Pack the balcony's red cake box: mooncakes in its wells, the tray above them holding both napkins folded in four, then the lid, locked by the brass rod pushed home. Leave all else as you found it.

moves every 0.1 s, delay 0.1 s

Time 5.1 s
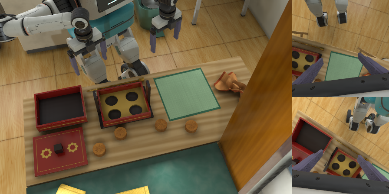C557 R444756459500600500580500560128e370702461 L525758491500600500580500561128e563701556

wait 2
L497501499500499502500
L493502498499497504500
L489502498498495507500
L484502498498493510500e504502505
L479502496498490512500e504502505
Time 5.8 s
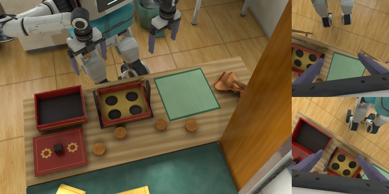C557 R444756459500600500580500560128e370702461 L522759491492600498576507565128e564702556

L475500494499488515500e505505505
L471498493499486518500e506507506
L469495492499483521500e508509508
L466490491501481524500e509510510
L466484488502478527500e509511510
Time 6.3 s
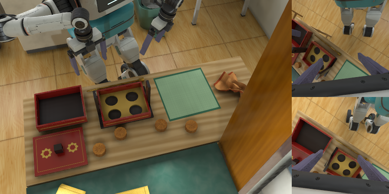C557 R444756459500600500580500560128e370702461 L506758488461592491549529582128e567705559

L467479485504476529500e509512511
L471472483506474532500e509512512
L477466480509472535500e510513514
L484461476512470538500e510514515
L495456472515469540500e510515517
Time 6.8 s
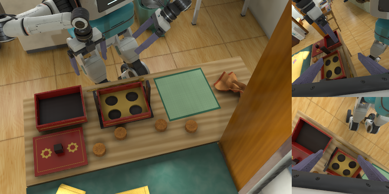C557 R444756459500600500580500560128e370702461 L490743479424559472485526595128e572711565

L508455469517468543500e509516516
L522456467519467545500
L536460466522467548500
L545466466524469551500
L546474468526473552500
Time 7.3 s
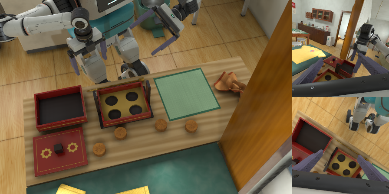C557 R444756459500600500580500560128e370702461 L501720461425510435438453564128e577718574

L539484472526477552500
L534496475527479550500
L533510477528481549500
L531520481530481550500e499498497
L520520487530481550500
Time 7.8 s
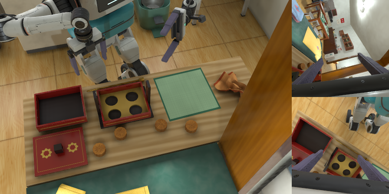C557 R444756459500600500580500560128e370702461 L521717446458497409502400502128e578722577

L512510493527481546500
L517503499523479542500e497486495
L525504506521476538500
L526508513520475534500
L523513519520475532500
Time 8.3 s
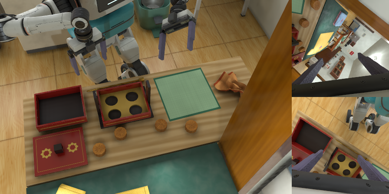C557 R444756459500600500580500560128e370702461 L532722445490523403578441478128e577717574

L520517525519475530500
L520523532519475527500
L523530540521475524500
L525536548524476521500
L523538554525478519500
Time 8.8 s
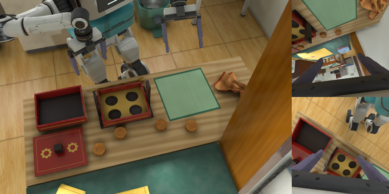C557 R444756459500600500580500560128e370702461 L544735462512559420599492510128e577713576

L517535557525480517500
L510529559525482515500
L505523558523484513500
L502517555521487512500
L499512552520489510500
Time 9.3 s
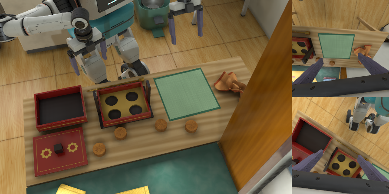C557 R444756459500600500580500560128e370702461 L551751493512591460590508544128e578712583

L498507548519491508500e501502505
L497504542517493507500e501503503
L497502536514495506500
L498500531512496505500
L498499525509497503500
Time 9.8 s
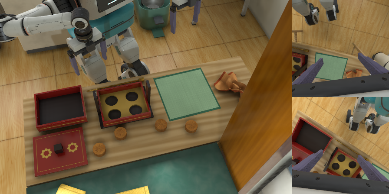C557 R444756459500600500580500560128e370702461 L550753517503599490582503558128e579712587

L498499518507498502500
L499499512505498502500
L500499506503499501500
hold
hold
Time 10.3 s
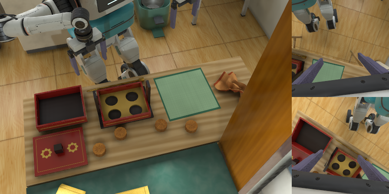C557 R444756459500600500580500560128e370702461 L550753525500600500580500561128e579712589

hold
R501500501
R503501503502501499500
R506502508504503497500
R510503512506506495500
R514503517508507494500
